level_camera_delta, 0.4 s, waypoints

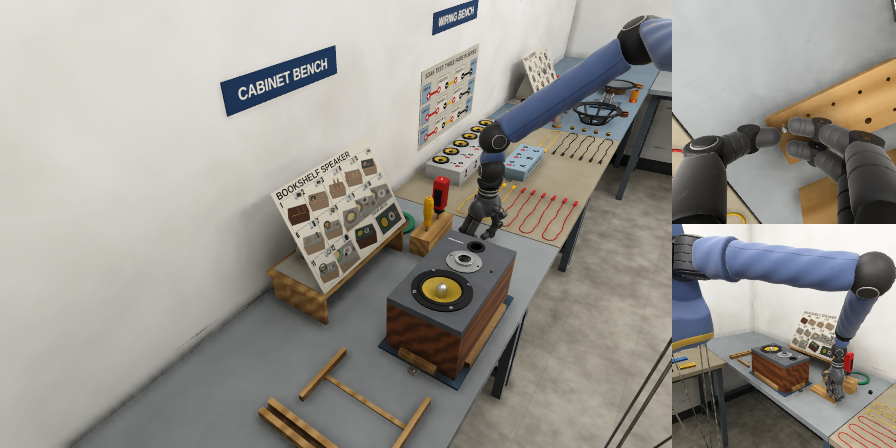R 434 868 1152, -1 100 0, -93 -1 -38, 6, tips 0 -15 159, 15 14 160, -15 14 160. Base. Camera 890, -3 56 83, 100 6 0

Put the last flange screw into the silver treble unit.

R500500500500500500494t500504500i500494500m500495500 B500500500
